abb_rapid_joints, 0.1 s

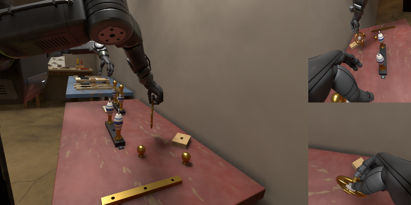R joints 110 20 -118 96 73 -56 111, 574 -4 193, -3 33 -94, 94 -32 -14, 7, tips 12 29 105, 19 49 103, 4 49 101, -9 34 55, -18 32 50. L joints 60 97 -51 112 130 -73 -30, 370 352 277, -22 -20 -95, -66 75 -1, 58, tips 12 -4 104, 20 -74 105, 5 -74 105, -8 -34 56, -18 -33 50. Torso joints 719. Camera 336 -674 386, 33 91 -27, 94 -32 7
T_ROB_R: MoveAbsJ [110.2,19.5,-117.8,96.1,73.0,-56.1,111.1], vmax, fine, tool0;
T_ROB_R: g_MoveTo 7.4;
T_ROB_R: Set_thumb [12.0,29.3,105.1];
T_ROB_R: Set_index [18.8,49.3,103.3];
T_ROB_R: Set_middle [4.3,49.3,100.6];
T_ROB_R: Set_ring [-8.5,34.1,55.3];
T_ROB_R: Set_little [-17.5,32.4,49.7];
T_ROB_L: MoveAbsJ [60.2,97.4,-51.2,111.5,130.2,-73.4,-29.6], vmax, fine, tool0;
T_ROB_L: g_MoveTo 57.9;
T_ROB_L: Set_thumb [12.4,-3.9,104.1];
T_ROB_L: Set_index [19.5,-74.3,105.5];
T_ROB_L: Set_middle [4.9,-74.5,105.0];
T_ROB_L: Set_ring [-8.3,-33.7,55.5];
T_ROB_L: Set_little [-17.9,-33.0,50.3];
Set_torso [718.8];

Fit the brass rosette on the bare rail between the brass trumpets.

T_ROB_R: MoveAbsJ [111.4,20.1,-116.0,107.0,70.3,-55.6,111.7], vmax, fine, tool0;
T_ROB_R: g_MoveTo 0.0;
T_ROB_R: Set_thumb [12.5,41.5,101.1];
T_ROB_R: Set_index [18.1,43.3,101.1];
T_ROB_R: Set_middle [3.8,45.2,98.5];
T_ROB_R: Set_ring [-8.6,33.7,55.6];
T_ROB_R: Set_little [-17.2,32.4,49.5];
T_ROB_L: MoveAbsJ [60.2,97.4,-51.2,111.6,130.1,-73.4,-29.6], vmax, fine, tool0;
T_ROB_L: g_MoveTo 58.3;
T_ROB_L: Set_thumb [12.6,-3.9,104.1];
T_ROB_L: Set_index [19.5,-74.1,105.5];
T_ROB_L: Set_middle [4.3,-74.0,105.2];
T_ROB_L: Set_ring [-8.4,-33.8,54.8];
T_ROB_L: Set_little [-17.5,-32.2,50.4];
